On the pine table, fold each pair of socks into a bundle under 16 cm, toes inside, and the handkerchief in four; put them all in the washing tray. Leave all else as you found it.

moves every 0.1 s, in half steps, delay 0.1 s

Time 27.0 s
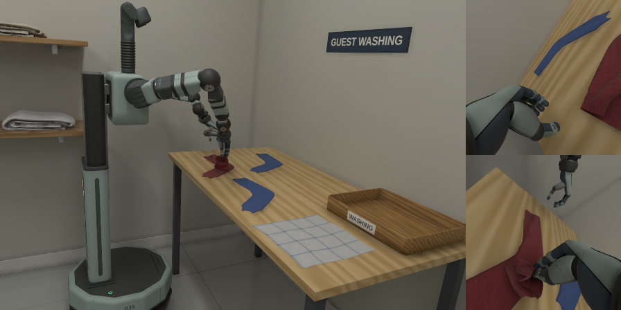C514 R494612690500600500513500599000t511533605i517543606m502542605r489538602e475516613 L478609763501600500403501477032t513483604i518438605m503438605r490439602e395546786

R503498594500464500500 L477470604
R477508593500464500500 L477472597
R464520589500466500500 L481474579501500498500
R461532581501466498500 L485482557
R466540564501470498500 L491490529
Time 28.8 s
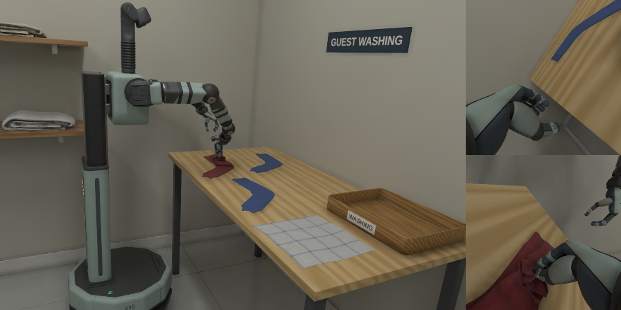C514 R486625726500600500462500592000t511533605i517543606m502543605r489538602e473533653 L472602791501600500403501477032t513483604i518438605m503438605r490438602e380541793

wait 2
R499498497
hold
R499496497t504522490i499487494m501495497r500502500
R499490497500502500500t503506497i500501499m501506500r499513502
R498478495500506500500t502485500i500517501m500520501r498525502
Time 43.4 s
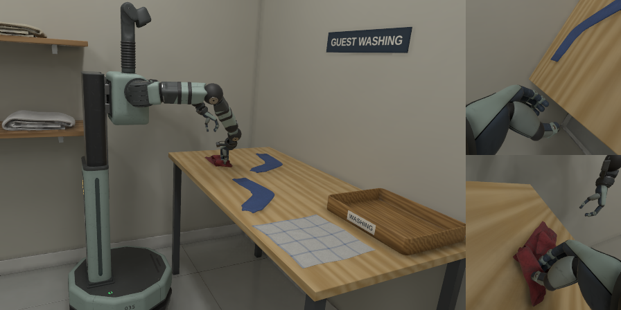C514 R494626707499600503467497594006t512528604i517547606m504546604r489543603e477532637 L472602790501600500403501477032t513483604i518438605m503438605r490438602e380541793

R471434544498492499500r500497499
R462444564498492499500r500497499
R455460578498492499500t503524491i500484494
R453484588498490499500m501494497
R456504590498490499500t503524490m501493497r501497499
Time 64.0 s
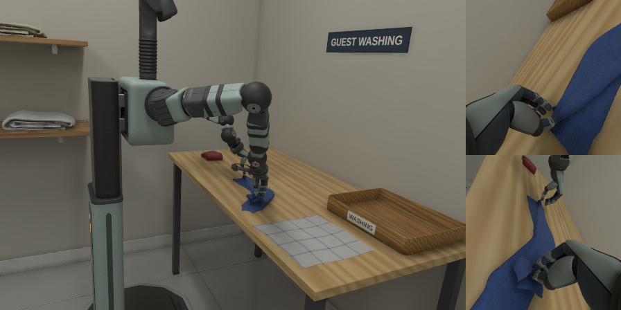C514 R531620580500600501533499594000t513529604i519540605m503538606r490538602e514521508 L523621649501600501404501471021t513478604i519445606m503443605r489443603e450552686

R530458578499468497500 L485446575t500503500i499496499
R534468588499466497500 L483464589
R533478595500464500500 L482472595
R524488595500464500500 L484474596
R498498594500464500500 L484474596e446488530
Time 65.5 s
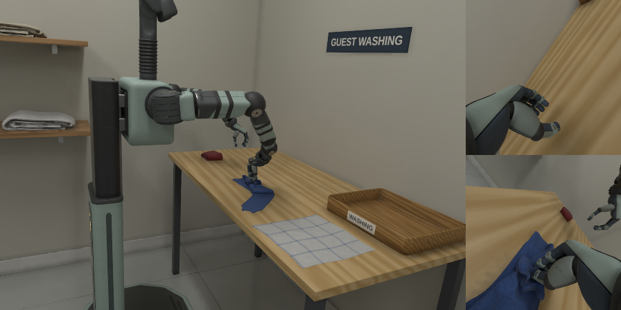C514 R528625633500600500456500590000t513529604i519540605m503538606r490538602e516532562 L515602701501600500404501471032t513483604i518438605m503438605r490438602e423539703

hold
R499500497
hold
L500498496
hold
L500498496
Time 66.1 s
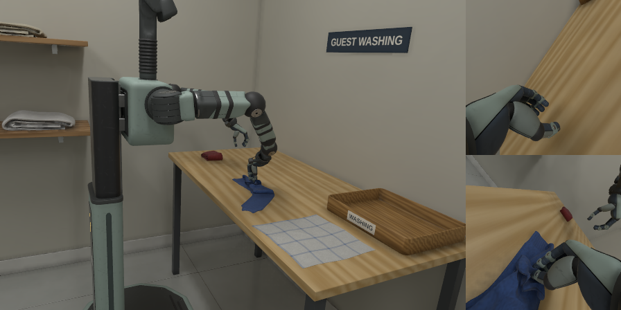C514 R528626633500600500457500590000t513529604i519540605m503538606r490538602e516532562 L515602701501600500404501471032t513483604i518438605m503438605r489438602e424539703

hold
hold
hold
R499492497t502519493i498490495m501496497r499503500
R499484497500504500500t501504498i499505500m500511500r498513502
R498466495500512500500t500487501i500520502m500522501r498525501
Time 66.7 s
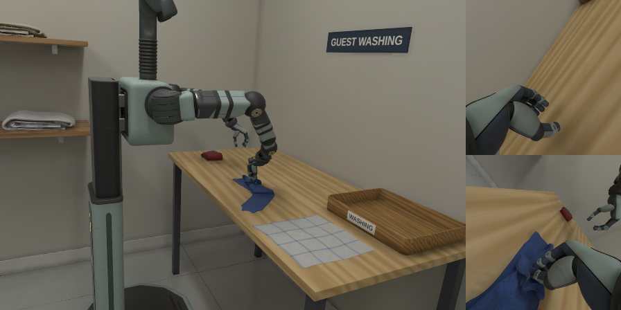C514 R528625633500600500457500590000t513530604i519541605m503539606r489540602e516532562 L515602701501600500404501471032t513483604i518438605m503438605r489438602e424539703

R500450485500520500500t500479501i500523501m500526500r500528500
R503452451500528500500t500479501i499523499m501518499r501517499e512454440
R505468414500534500500t500489500i499513499m501511499r502509498e515460410
R507482395500536500500r501503499
R507494389500538500500i500501500
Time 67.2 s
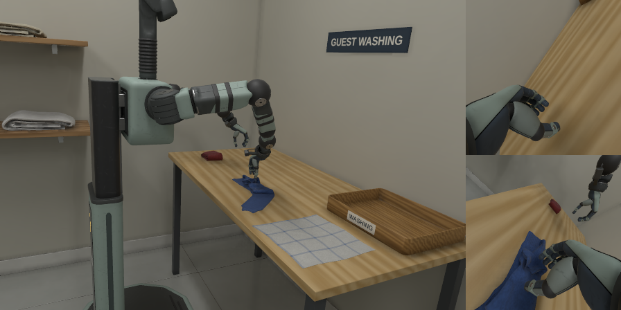C514 R529615621500600500480500598046t513510605i518569605m503567605r489568602e519521548 L515602701501600500404501471032t513483604i518438605m503438605r489438602e424539703

R507498391500538500500
R506500392500538500500
R503502393500536500500
R497508393500536500500e481506403
R486518397500536500500e477516406
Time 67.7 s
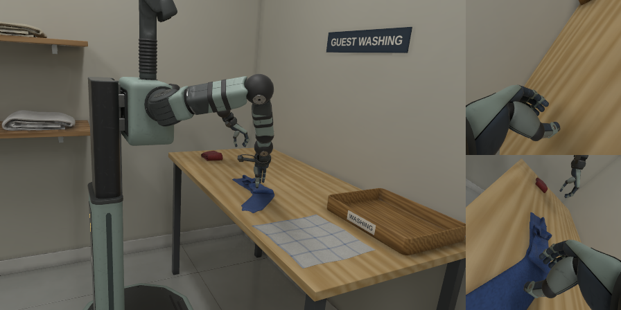C514 R531615591500600501515499599047t513509605i518569605m504569605r489569602e517516521 L515602701501600500404501471032t513483604i518438605m503438605r489438602e424539703

R478526404499536502500e475522416
R475526425499530502500e478522439
R477520450498520499500e484520459
R487510476498510499500
hold
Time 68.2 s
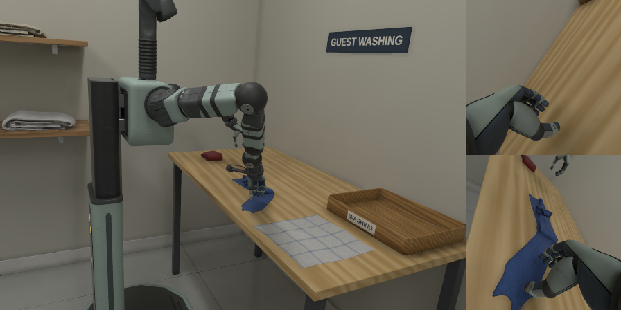C514 R526621571500600500540500592047t513509605i518569605m504569605r489569602e511521501 L515602701501600500404501471032t513483604i518438605m503438605r489438602e424539703

hold
R498500499
R498502499
R499518497
R500536496
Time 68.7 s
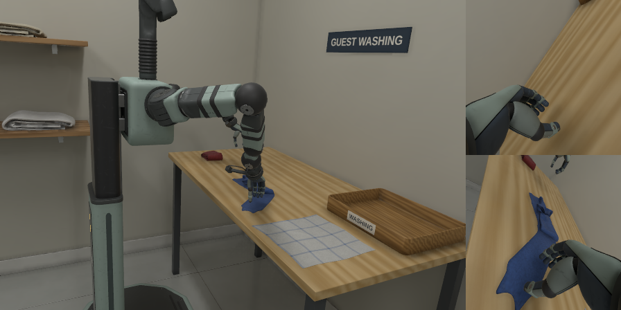C514 R526622571500600500541500591047t513509605i518569605m504569605r489569602e510521500 L515602701501600500404501471032t513483604i518438605m503438605r490438602e424539703

R499540497
R498532499
R498520499
R498512499503500499500
R497510497t500501500
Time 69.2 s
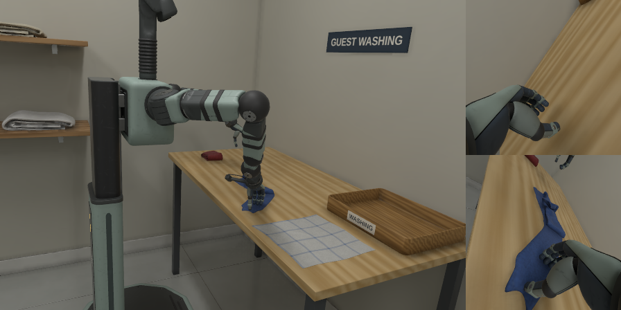C514 R526630571500600500540499592046t513509605i518568605m504568605r489569602e513527503 L515602701501600500404501471032t513483604i518438605m503438605r489438602e424539703

Ri500502500m500502501
R499508497
Rm500503501
R497506497i500502500
Rt500502500
hold
Rt501502500m499504501
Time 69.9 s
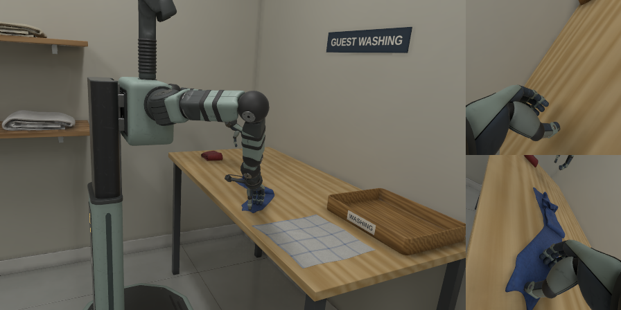C514 R526630571500600501540499591047t512509604i517569605m503568605r489569602e513527502 L515602701501600500404501471032t513483604i518438605m503438605r489438602e424539703

Rt500503500i500499500m500500501r500498500 L498498499
R499506497t500506500i500495500m500496500r500495500
R500506500m500495500
Ri500495500m500495500r500495500
R499506497t501505500i500495500m500495500r500495500
R499506497m500496500r500495500
R500506500497500501500t500505500i500495500m500496500r500495500
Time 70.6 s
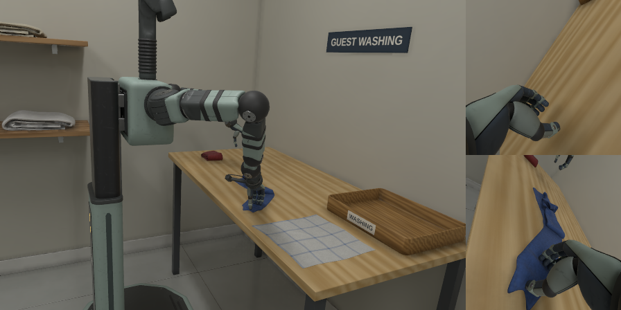C514 R526630571500600501540499592038t512512605i517564605m503563605r489563602e513527503 L515602701501600500404501471032t513483604i518438605m503438605r489438602e424539703

Rt500505500i500496500m500496500r500495500
R500508500t500505500i500496500m500496500r500495500
Rt500505500i500496500m500496500r500495500
R499506497t500505500i500496501m500496501r500495500
Rt501506500i500496501m500496501r500495500
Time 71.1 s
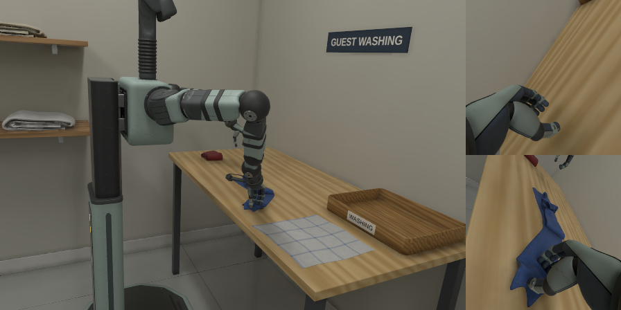C514 R527630572500600500540499592029t512516605i517558605m503557605r489555602e514527504 L515602701501600500404501471032t513483604i518438605m503438605r489438602e424539703

R499508497497500501500t501506500i500495500m500495500r500495500
Rt500506500i500493500m500495500r500494500
R498508495t500506500i500493500m500495500r500494500
R498508495t500506500i500493500m500495500r500494500
R498510495t500506500i500492499m500495500r500494500
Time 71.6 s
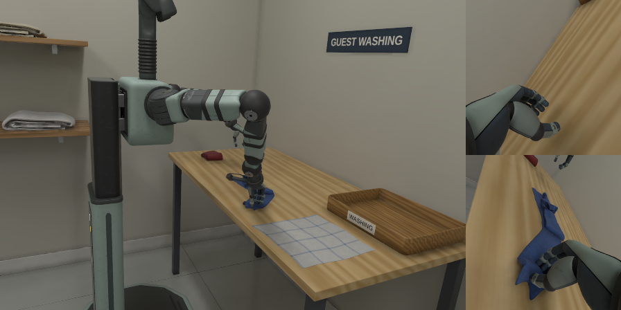C514 R527630573500600500540499592013t513525605i517551606m503550605r489546603e514527505 L515602701501600500404501471032t513483604i518438605m503438605r489438602e424539703

R498510495t500506500i500492499m500495500r500494500
R498508495497500503500t500507500i500493499m500495500r500495499
R497508497t500508499i500499499m500495500
R499508497497500501500t500506499m500495500
R499508497t500504499m500494500
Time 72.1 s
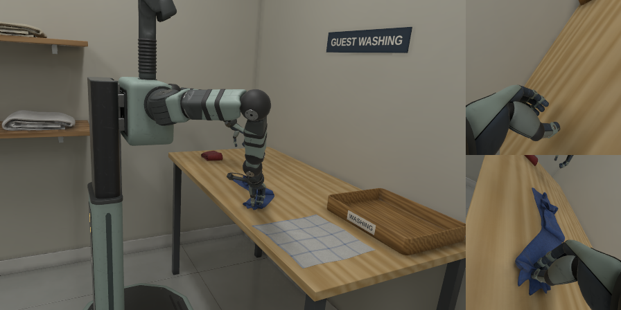C514 R527630574499600500540501592001t513530606i518544606m503543606r489539602e515526506 L514602701501600500404501471032t513483604i518438605m503438605r490438602e424539703

R499508497t501514496i500494498m500498498
Rt502522492i499489497m501496497
Rt503529487i499485494m501495496
hold
hold
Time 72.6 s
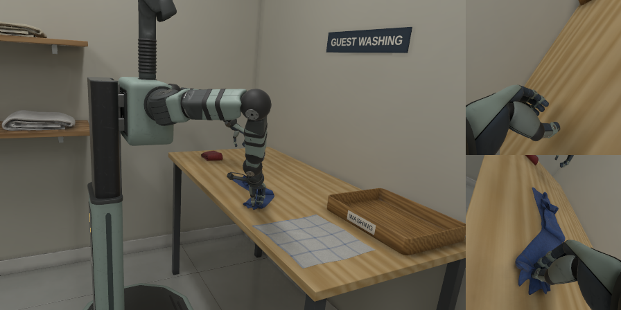C514 R528630574499600499540501592000t512531606i517543606m504542605r489538602e515526507 L515602701501600500404501471032t513483604i518438605m503438605r490438602e424539703

R505484509498492499500
R509468518498484499500
R516458532500480500500
R519452544500476500500
R525452560500470500500
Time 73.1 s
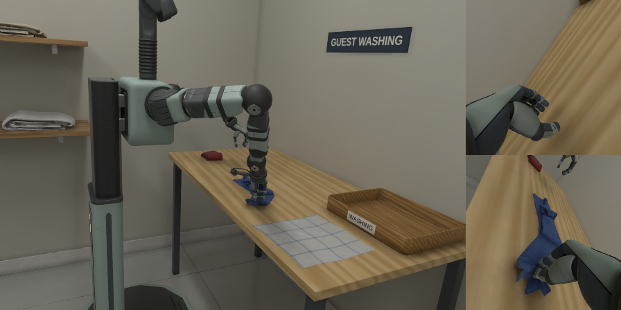C514 R530625578500600498531502595000t512532605i515544606m504542605r489538602e515522510 L515602701500600500404501471032t513483604i518438605m503438605r489438602e424539703

R534458575500466500500
R538468584502464501500
R536476589502464501500
R517486592501464498500
R497492593501464498500
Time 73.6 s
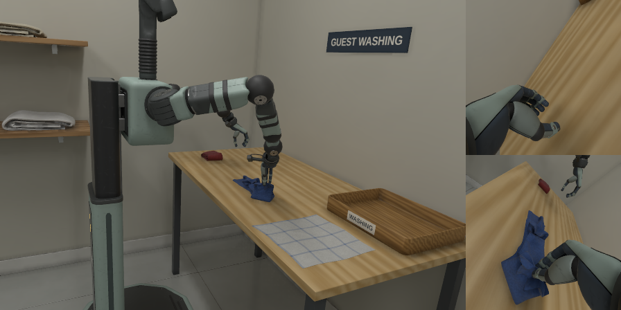C514 R539615599499600498501502600000t512532605i514544606m504542605r489538602e518517528 L515602701501600500404501471032t513483604i518438605m503438605r489438602e424539703

R474504589500464500500
R461514585503466499500
R462526573503470499500
R469534556501472498500
R478538538500478500500
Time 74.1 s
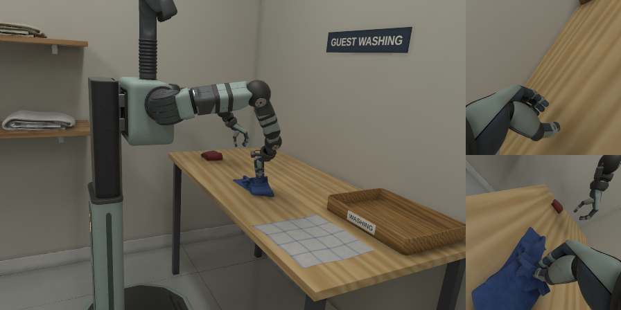C514 R533617623500600499469501595000t512532605i514544606m504542605r489538602e518523551 L515602701501600500404501471032t513483604i518438605m503438605r489438602e424539703

R485534524502484501500
R491518509502492501500
hold
hold
R499500497
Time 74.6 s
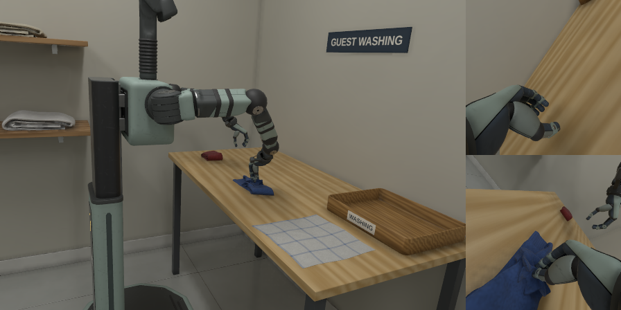C514 R529624629500600499457501590000t512532605i514544606m504542605r489538602e517530559 L515602701501600500404501471032t513483604i518438605m503438605r489438602e424539703

hold
hold
R499494497t503518492i502490496m500500498r499506501
R500490496t501499498i503507500m499512500r499518502
R500478496t501483499i502518500m499520500r499524501
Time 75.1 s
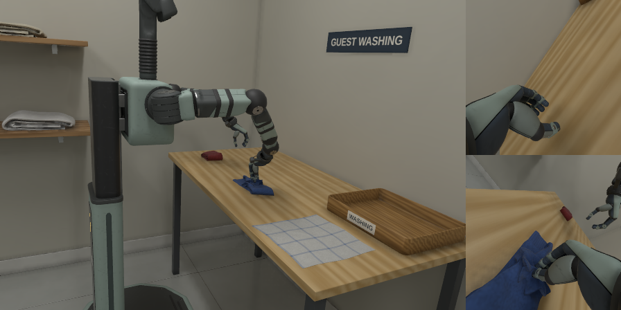C514 R529624629500600499457501590000t512532605i515544606m504543605r489539602e517530559 L515602701501600500404501471032t513483604i518438605m503438605r489438602e424539703

R501466494502502501500t500479500i501521500m500517501r501519499e503484484
R512462475502504501500i501516499m500513500
R524470447504506502500t500493500i500507499r501506499
R535488430504506502500m500503500
R537506425504504502500
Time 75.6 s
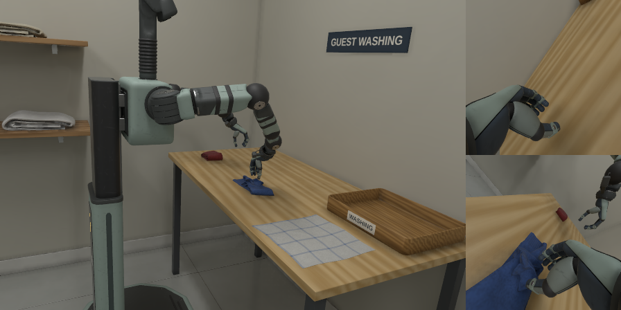C514 R532617624500600501460499592040t512513605i518566605m503565605r489564602e518524552 L515602701501600500404501471032t513483604i518438605m503438605r489438602e424539703

R531512437504504502500
R521510455
R511504476
hold
hold
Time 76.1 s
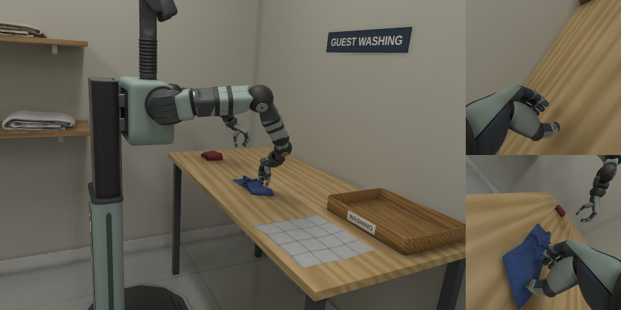C514 R539618610499600503462497593040t512513604i517566605m503566605r489566602e520525542 L515602701501600500404501471032t513483604i518438605m503438605r489438602e424539703

hold
R499502497
R498522495
R498544490
R499550493
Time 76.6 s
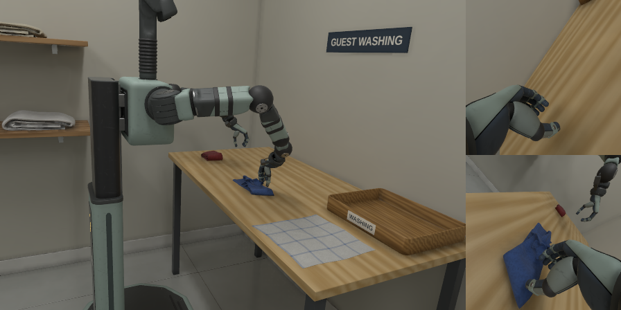C514 R539620610499600503462497593040t512513604i517566605m503566605r489566602e520526543 L515602701501600500404501471032t513483604i518438605m503438605r489438602e424539703

R499542497
R499528497
R499516497
R497512497i500500501
R497510497498502499500
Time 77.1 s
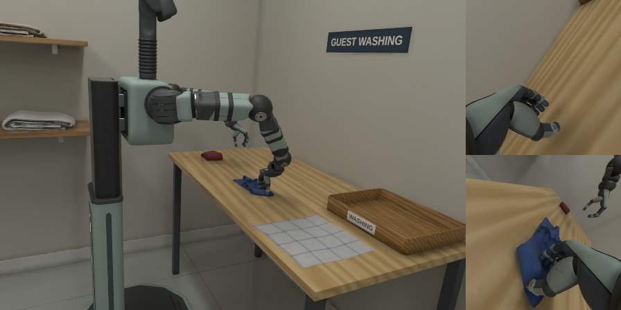C514 R540629610499600504462496592040t513513604i517566605m503565605r489566602e521533544 L514602701501600500404501471032t513483604i518438605m503438605r489438602e424539703

Rm500501501
R498508495i501501500
Rm500502501
Rm500502501
Ri500501500
hold
Rt500502500i500499500m500500501r500499500
R497508497t500505500i500496500m500496500r500495500
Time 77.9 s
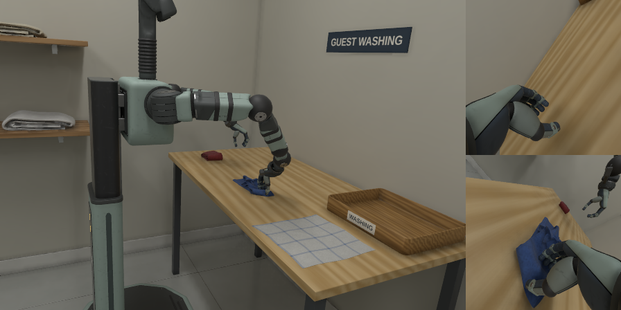C514 R539629610499600504463496593040t513513604i518565605m504565605r489566602e521533544 L515602701501600500404501471032t513483604i518438605m503438605r489438602e424539703

hold
R496508498t500505500i500496500m500495500r500495500
Rt500504500i500496500r500495500
R497508497t500504500i500496500m500496500r500495500
R497508497t500505500i500496500m500496500r500495500
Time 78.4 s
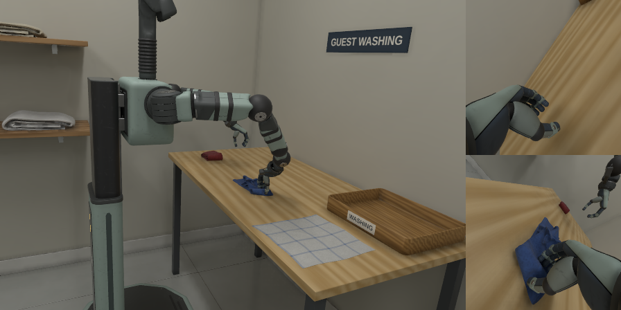C514 R539629610499600504463496593031t512517605i518561605m504561605r489560602e521533545 L514602701501600500404501471032t513483604i518438605m503438605r489438602e424539703

R497508497t500505500i500496500m500496500r500495500
R497508497t500506499i500496500m500496500r500495500
R497508497t500506499i500496500m500496500r500495500
R497508497t501506500i500495500m500496500r500495500
R497508497i500495500m500496500r500495500
